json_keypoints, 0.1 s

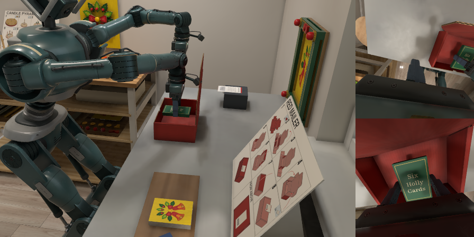R 474 102 861, 1 0 -100, 4 -100 0, 74. L 453 327 972, 0 -1 -100, 4 -100 1, 0. Base. Camera 667 -1046 1408, -14 88 -45, 99 17 2
{"right": {"points": [472.8, 101.6, 981.0, 471.7, 148.7, 861.0, 475.5, 54.6, 861.0]}, "left": {"points": [452.6, 327.5, 1091.9, 453.5, 316.7, 972.0, 452.6, 336.7, 971.8]}, "base": [0.0, 0.0, 0.000]}

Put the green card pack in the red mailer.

{"right": {"points": [475.8, 105.0, 938.3, 475.6, 151.0, 818.3, 479.8, 59.1, 818.3]}, "left": {"points": [452.8, 327.1, 1091.9, 453.6, 316.4, 972.0, 452.8, 336.3, 971.8]}, "base": [0.0, -0.1, 0.000]}
